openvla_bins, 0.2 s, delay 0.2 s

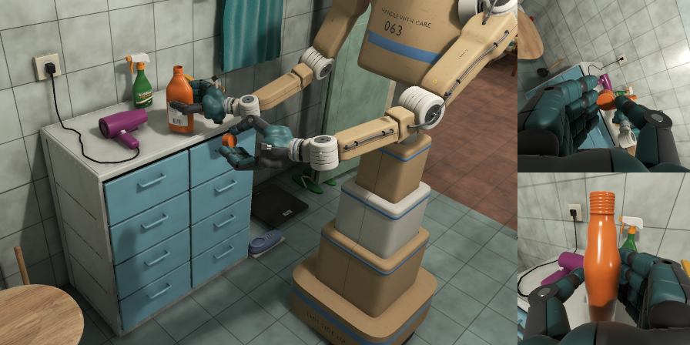R -280 -268 1880, -93 -16 33, 36 -50 78, 54, tips 0 -46 180, 43 34 183, 14 34 183, -14 34 183, -43 34 183. L -62 -82 1420, -85 -12 51, 10 -99 -8, 30, tips 0 34 180, 43 -21 183, 14 -21 183, -14 -22 183, -43 -21 183. Camera 1792, 6 -83 -55

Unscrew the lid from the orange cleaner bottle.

127 130 129 127 129 130 63 128 128 128 128 128 128 128 128 128 128 128 128 128 128 128 128 128 128 128 128 128 24 128 128 128 128 128 128 128 128 128 128 128 128 128 128 128
